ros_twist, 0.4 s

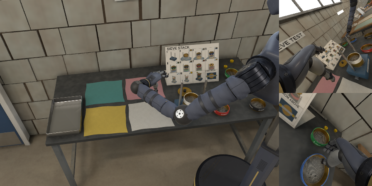R 317 -519 62, 0 1 -100, 82 -57 0, 26, tips 15 26 124, 21 67 125, 4 68 125, -12 68 122, -28 70 109. L 552 205 331, 2 -57 -82, -3 82 -57, 96, tips 15 12 123, 21 -106 124, 4 -106 125, -13 -107 122, -28 -104 102. Base. Camera -143 1088 1324, 51 -51 -69, -73 -69 -3

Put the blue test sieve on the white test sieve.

right_twist: {linear: {x: 0.002, y: -0.002, z: -0.060}, angular: {x: 0.00, y: 0.00, z: 0.00}}
right_gripper: {position: 0.026}
right_thumb: {thumb_x: 0.000, thumb_y: 0.000, thumb_z: 0.000}
right_index: {index_x: 0.000, index_y: 0.000, index_z: 0.000}
right_middle: {middle_x: 0.000, middle_y: 0.000, middle_z: 0.000}
right_ring: {ring_x: 0.000, ring_y: 0.000, ring_z: 0.000}
right_little: {little_x: 0.000, little_y: 0.000, little_z: 0.000}
left_twist: {linear: {x: 0.000, y: 0.000, z: 0.000}, angular: {x: 0.00, y: 0.00, z: 0.00}}
left_gripper: {position: 0.096}
left_thumb: {thumb_x: 0.000, thumb_y: 0.000, thumb_z: 0.000}
left_index: {index_x: 0.000, index_y: 0.000, index_z: 0.000}
left_middle: {middle_x: 0.000, middle_y: 0.000, middle_z: 0.000}
left_ring: {ring_x: 0.000, ring_y: 0.000, ring_z: 0.000}
left_little: {little_x: 0.000, little_y: 0.000, little_z: 0.000}
cmd_vel: {linear: {x: 0.000, y: 0.000}, angular: {z: 0.000}}
